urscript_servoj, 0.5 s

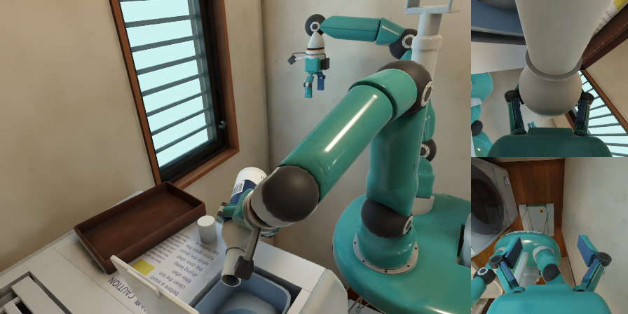R joints -21 10 78 -19 98 19, 415 -197 141, 0 0 -100, 0 -100 0, 96. L joints 77 -11 102 40 84 22, 267 485 75, 64 -32 -70, 75 43 50, 69. Torso joints 520. Camera -40 851 457, 57 -69 -44, -80 -60 -10
servoj([-0.3612, 0.1789, 1.3637, -0.3298, 1.7191, 0.3318]) # right
rq_move(0) # right
servoj([1.3482, -0.1847, 1.7873, 0.7009, 1.4658, 0.3808]) # left
rq_move(71) # left
set_torso([0.520])

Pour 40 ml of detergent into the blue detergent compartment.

servoj([1.3493, -0.1849, 1.7859, 0.7015, 1.4685, 0.3814]) # left
rq_move(97) # left
